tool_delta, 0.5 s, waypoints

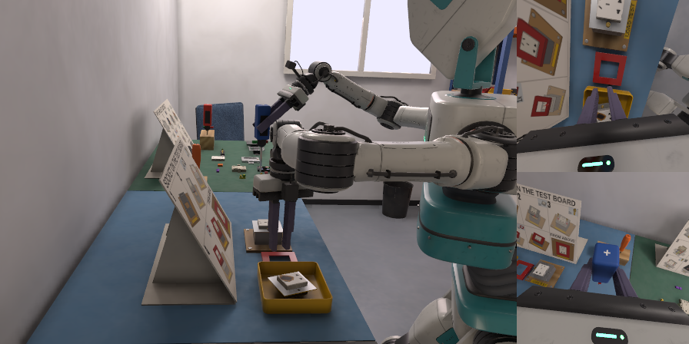R 13 235 1365, -71 68 -19, -26 0 97, 42. L 67 433 926, -1 100 1, 93 0 36, 22. Base. Camera 507, 1 27 96, 100 -4 0

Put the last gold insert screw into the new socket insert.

R500500499500500500490 L445489522500499493500 B500500500
